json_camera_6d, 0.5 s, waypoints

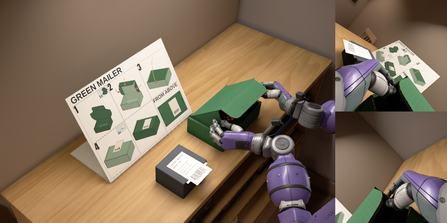R 299 -74 1452, -96 -4 28, 24 -65 72, 5, tips 15 37 125, 22 57 127, 4 56 125, -12 53 122. L 162 37 1329, -42 -48 77, 90 -29 32, 1, tips 15 -40 125, 21 -55 126, 4 -55 125, -13 -52 122. Base. Camera 1035, 0 -74 -68
{"right": {"position": [0.299, -0.074, 1.452], "rotation": [-0.158, -0.755, -0.637, 0.239, -0.655, 0.717], "gripper": 0.005, "thumb": [0.015, 0.037, 0.125], "index": [0.022, 0.057, 0.127], "middle": [0.004, 0.056, 0.125], "ring": [-0.012, 0.053, 0.122]}, "left": {"position": [0.162, 0.037, 1.329], "rotation": [-0.069, -0.825, -0.560, 0.903, -0.290, 0.316], "gripper": 0.001, "thumb": [0.015, -0.040, 0.125], "index": [0.021, -0.055, 0.126], "middle": [0.004, -0.055, 0.125], "ring": [-0.013, -0.052, 0.122]}, "base": [0.000, 0.000, 0.000]}

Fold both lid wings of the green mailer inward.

{"right": {"position": [0.297, -0.072, 1.454], "rotation": [-0.169, -0.755, -0.633, 0.233, -0.655, 0.719], "gripper": 0.020, "thumb": [0.015, 0.030, 0.124], "index": [0.021, 0.064, 0.125], "middle": [0.004, 0.064, 0.125], "ring": [-0.012, 0.064, 0.122]}, "left": {"position": [0.163, 0.037, 1.333], "rotation": [-0.076, -0.831, -0.551, 0.909, -0.285, 0.304], "gripper": 0.000, "thumb": [0.017, -0.052, 0.121], "index": [0.020, -0.044, 0.122], "middle": [0.004, -0.051, 0.123], "ring": [-0.013, -0.051, 0.121]}, "base": [0.000, 0.000, 0.000]}
